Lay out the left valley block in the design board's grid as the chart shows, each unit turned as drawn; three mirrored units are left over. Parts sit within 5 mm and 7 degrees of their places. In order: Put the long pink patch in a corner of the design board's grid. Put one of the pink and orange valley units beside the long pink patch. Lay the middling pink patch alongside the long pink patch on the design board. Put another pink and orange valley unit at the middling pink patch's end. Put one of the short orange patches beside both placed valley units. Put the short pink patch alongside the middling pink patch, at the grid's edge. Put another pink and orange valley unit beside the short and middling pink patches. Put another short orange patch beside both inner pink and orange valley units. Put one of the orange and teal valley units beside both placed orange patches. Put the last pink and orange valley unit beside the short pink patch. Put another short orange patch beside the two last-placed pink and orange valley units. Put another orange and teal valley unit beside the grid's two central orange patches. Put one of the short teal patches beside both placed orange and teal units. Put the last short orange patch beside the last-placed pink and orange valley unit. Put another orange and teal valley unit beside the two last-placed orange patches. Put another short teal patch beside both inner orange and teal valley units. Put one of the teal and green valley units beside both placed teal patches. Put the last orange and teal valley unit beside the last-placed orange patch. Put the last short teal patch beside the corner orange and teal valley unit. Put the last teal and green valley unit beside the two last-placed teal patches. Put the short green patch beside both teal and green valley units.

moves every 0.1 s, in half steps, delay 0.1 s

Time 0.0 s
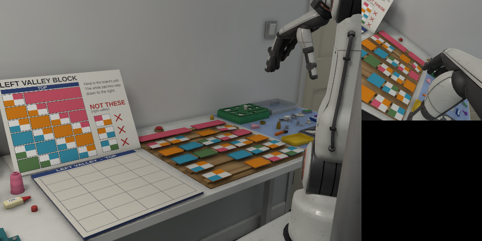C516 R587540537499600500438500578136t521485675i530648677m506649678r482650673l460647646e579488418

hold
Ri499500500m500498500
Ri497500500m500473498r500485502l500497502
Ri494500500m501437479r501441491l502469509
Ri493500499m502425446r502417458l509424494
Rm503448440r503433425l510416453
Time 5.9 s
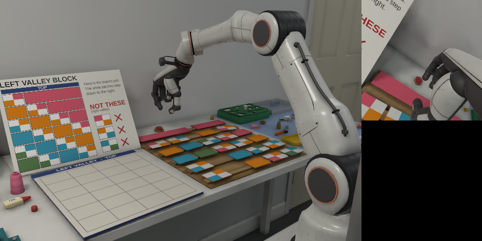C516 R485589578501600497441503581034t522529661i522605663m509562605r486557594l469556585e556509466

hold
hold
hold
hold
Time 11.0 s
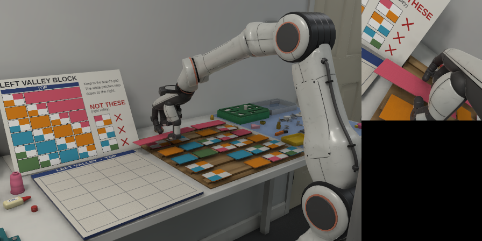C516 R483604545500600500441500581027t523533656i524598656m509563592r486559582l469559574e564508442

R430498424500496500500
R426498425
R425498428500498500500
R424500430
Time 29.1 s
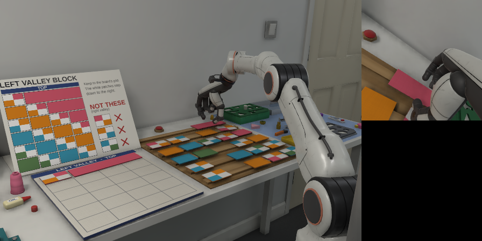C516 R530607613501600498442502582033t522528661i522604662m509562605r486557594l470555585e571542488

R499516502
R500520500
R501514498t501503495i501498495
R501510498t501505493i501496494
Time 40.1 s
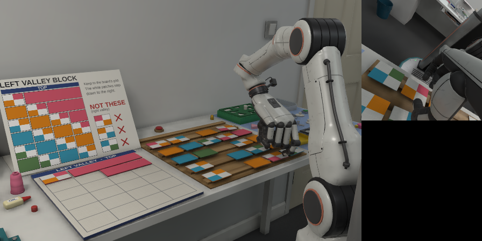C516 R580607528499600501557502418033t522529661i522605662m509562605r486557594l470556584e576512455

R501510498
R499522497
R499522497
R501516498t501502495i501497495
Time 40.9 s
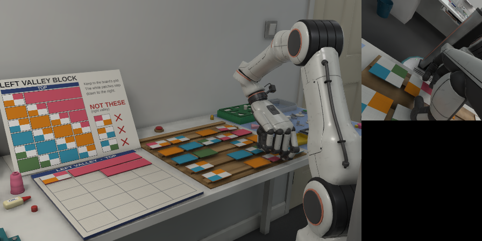C516 R579613528499600501557501418026t523533655i524598657m509562605r486557594l470556584e575513457

Rt499497503i500499500
Rt499501502i500498499m500500499r500501499l500500499
Rt500503502i501497499m500500495r500500496l501500496
Rt500504500r500500496
Rt500504498m500500495r500500496l501501496
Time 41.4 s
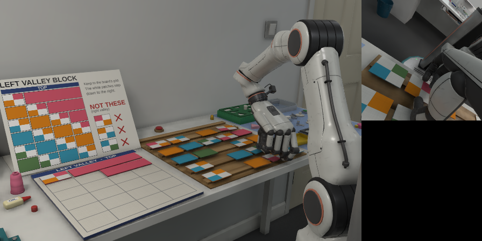C516 R580613528499600501557502418026t523532657i524598656m509562602r486557591l470556581e575513457

R501494498m500500496r500500496l501501497
R499486497m500500496r500501496l500501497
R493474497500496500500t501503499i500496499m500500496r500501496l500501497
R483466494500490500500m500500496r500501496l500501497
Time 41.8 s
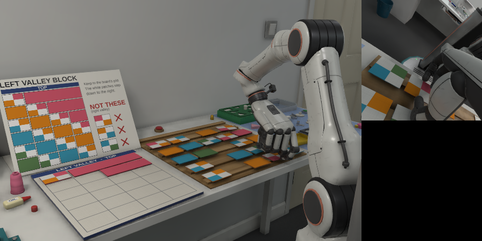C516 R579611528499600501557502418026t523533656i524598656m509562596r486557586l470557577e575512456

R460466487501474498500
R435470479499458497500m500501497r499502498l500501498
R412480473499446497500
R400490470498438499500
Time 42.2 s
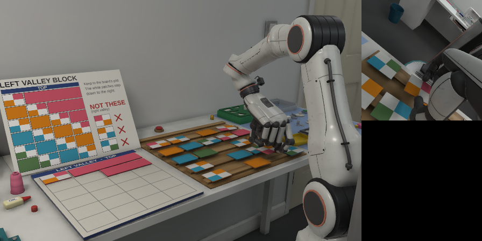C516 R569604525500600501575501434026t524533656i524597656m509563592r486559582l469558574e571509448

R396496469498434499500
R396498469499434497500
R394498468499434497500
R394498468500434500500
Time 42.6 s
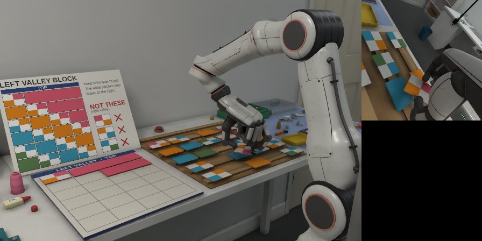C516 R547604518502600500597498477026t524533656i524597656m509563591r486559582l469559574e566507439

R394498468500434500500
R398498470501434498500
R396498469501434498500
R397498467500434500500
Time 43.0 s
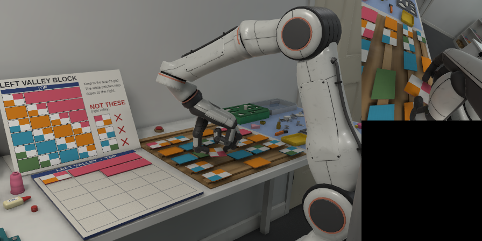C516 R524604511505600501596495527026t524533656i524597656m509563591r486559582l469559574e562506432

R397498467502434501500
R401500469502434501500
R396498469502434501500
R398498470501434503500
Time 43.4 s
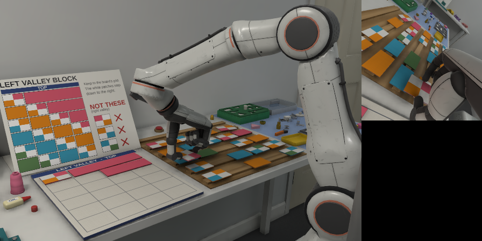C516 R502604504507600504571492570026t524533656i524597656m509563591r486559582l469559574e561505427

R398498470503432503500
R403498469503434503500
R398498470503434503500
R398500470503434503500
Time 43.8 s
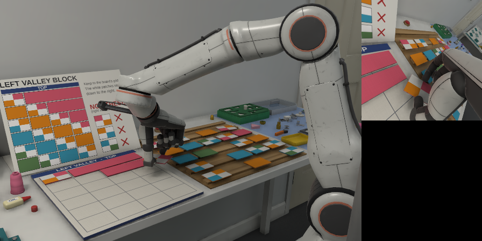C516 R479604497505600509529490595026t524533656i524597656m509563591r486559582l469559574e560505424

R400504470500434504500
R402506471500434504500
R401510473502432507500
R405510474502434507500
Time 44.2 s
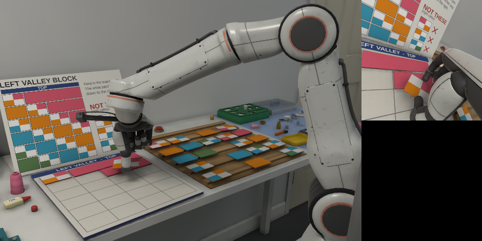C516 R457606490501599511480489597026t524533656i524597656m509563591r486559582l469559574e558506423

R413510475500442506500
R426508480500452506500
R452508490500466506500
R479504498500482506500
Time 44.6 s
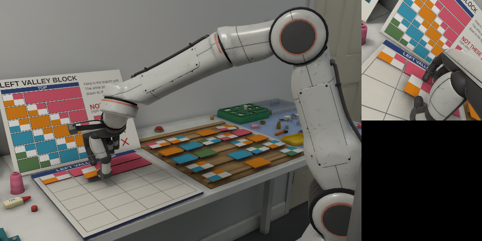C516 R438608485495599511443488581026t524533656i524597656m509563591r486559582l469559574e554507425

R494500504498494506500
hold
hold
hold
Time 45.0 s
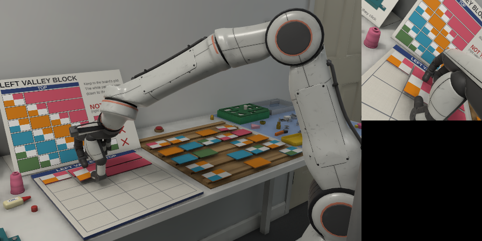C516 R436609485493599510439488578026t524533656i524597656m509563591r486559582l469559574e554507425

hold
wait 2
R504498501
hold
hold
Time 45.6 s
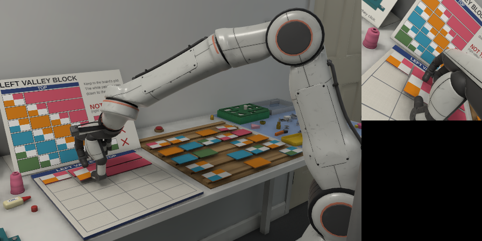C516 R436609485493599510439488578026t524533656i524597656m509563591r486559582l469559574e554507425

hold
R504500501500498500500
R506504502500496500500
R504506501
R504508501
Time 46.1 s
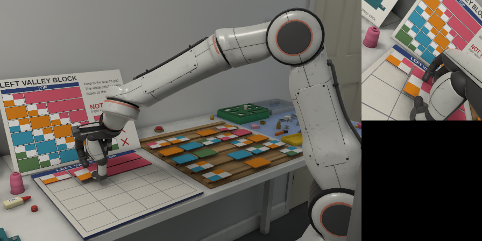C516 R437610485493599510438488577026t524533656i524597656m509563591r486559582l469559574e554507425

R502508501
R502508501
R502506501
R503504499t499503499i500498500r500501499
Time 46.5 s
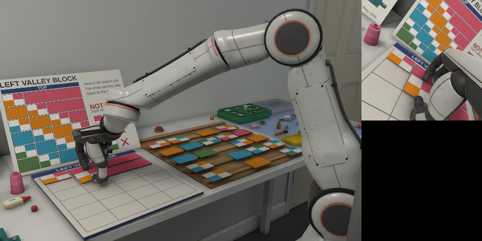C516 R437612485493599510438488577026t524533656i524597656m509563591r486559582l469559574e553507426

R503502499t500501500i500499500
Rt500499500i500500499r500499500
Rt500498500i500501499r500499500
Rt500497501i500502500
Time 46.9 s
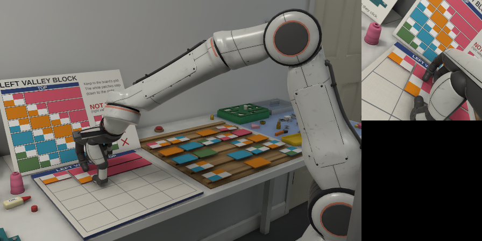C516 R437612485492599510438488577026t523533655i524598656m509563591r486559582l469559574e553507426

R504500501t500496502i500503500
Rt500495502
hold
Rt500495502
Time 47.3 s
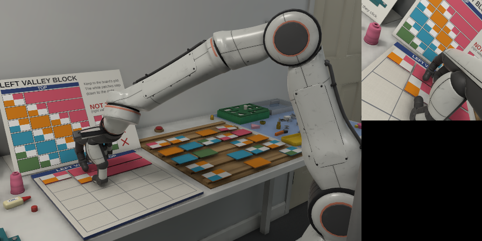C516 R437612485493599510438488577029t524532656i524601656m509563591r486559582l469559574e553507426

Rt499494502
hold
Rt499494502
Rt499494502
R504502500
R504496500l499500500
R504490500t500491506i499503505m500500502r500500502l500500501
R507478503t499494506i498503506m500499507r501498504l499500504
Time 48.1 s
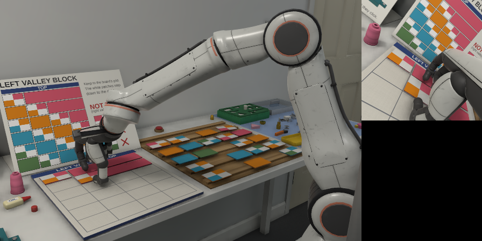C516 R437611485493599510438488577034t523527658i523602657m509563591r486559582l468559574e554507426

R515468510m500500509r501499508l501498507
R532466527498500499500t499503500m500500508r500499507l501499505
R551470545t499506498m500499507r499500506
R567480560496502499500t500505498l501500502
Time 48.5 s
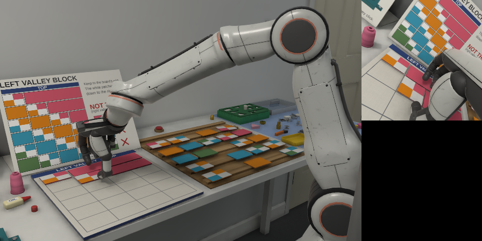C516 R441606490493599509438489577038t522524662i522604662m509563601r486557590l469557580e560505425

R574488565496502499500r500500503l500500502
R577496568495502496500m500500501
R580496571495502496500r500500501l500499502
R579498569495502496500
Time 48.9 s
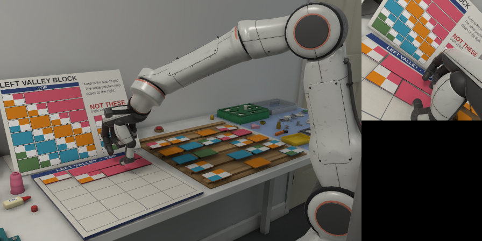C516 R457604504495600506438492578033t522528661i522604662m509562605r486557594l469557582e566504426

R579498569496502494500l501499501
R579500569496502494500l501499501
R579504569497502497500
R581506569497502497500
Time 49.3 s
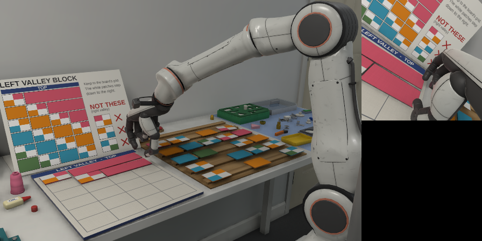C516 R473604518498600502439497579033t522528661i522604662m509562605r486557594l470556584e569504429

R577506568498502495500
R569506561498502495500
R560506551
R539504532499502497500
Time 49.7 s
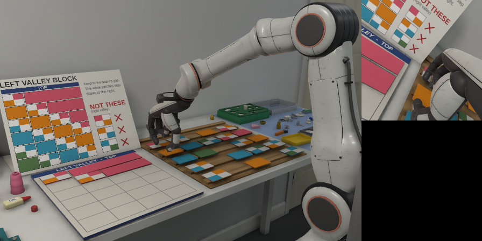C516 R489606532500600499440501580033t522528661i522604662m509562605r486557594l470555584e570504433

R521502517
R509500505
hold
hold
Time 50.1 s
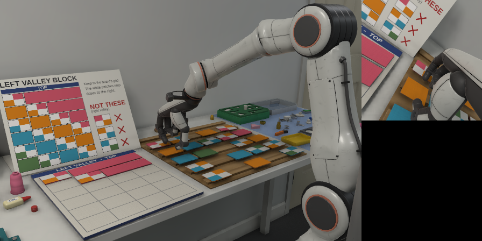C516 R493607536501600498440502580033t522528661i522604662m509562605r486557594l470555584e570505434

hold
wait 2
R501500498
hold
hold
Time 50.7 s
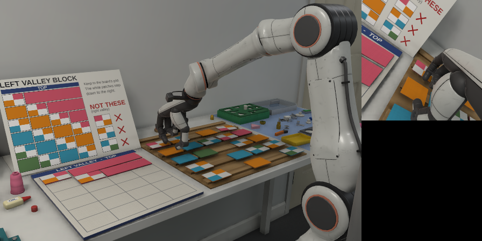C516 R493607536501600498440502580033t522528661i522604662m509562605r486557594l470555584e570505434

R501498498
hold
R501500498
R501510498
R499520497
R501522498
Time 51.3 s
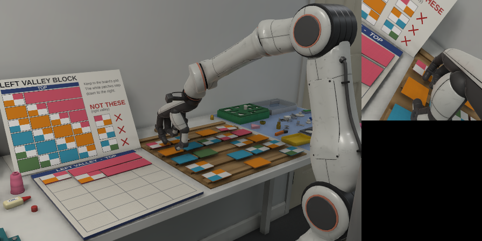C516 R493608536501600498440502580033t522528661i522604662m509562605r486557594l470555584e570505435

R500516500t501503495i501497495
R502512501t501505494i501495494
R501508498i501496496
R501506498t501503498i501496499
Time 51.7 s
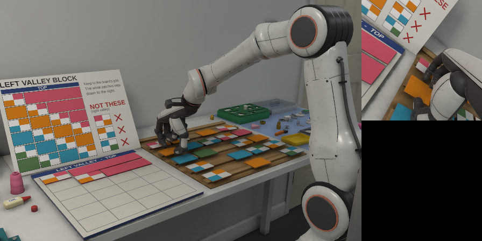C516 R492612536501600498440502580027t523532656i523600657m509562605r486557594l470555584e569505436

R501504498i501494500
R503504499t501502500
R503502499t499500502i500498499r500500499
Rt499503501i500497498m500500496r500500496l501501497
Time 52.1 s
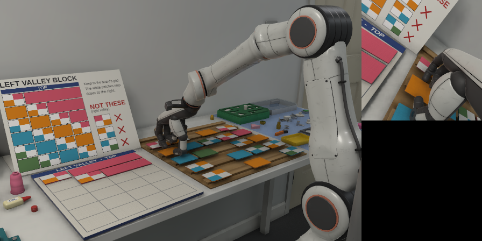C516 R492613536501600499440502580026t524532655i524597657m509562605r486557594l470555584e569505436

Rl501501496
R503502499t500504498m500500495r500500496
R503496499m500500495r500500496l500501497
R501486498t500503498r500500496l500501497
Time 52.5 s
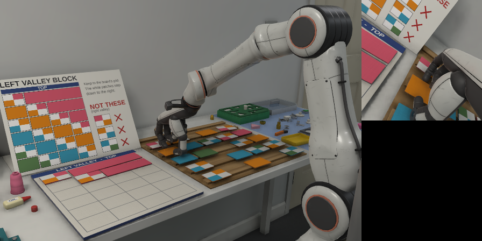C516 R492613536501600498440502580026t523533656i524598656m509562600r486557589l470556580e569505436

R496472494m500500496r500501496l500501497
R488466487502500501500m500500496r500501496l500501497
R466464470t501505498i501495499m500500496l500501497
R446468451502500501500m500501497r499501497
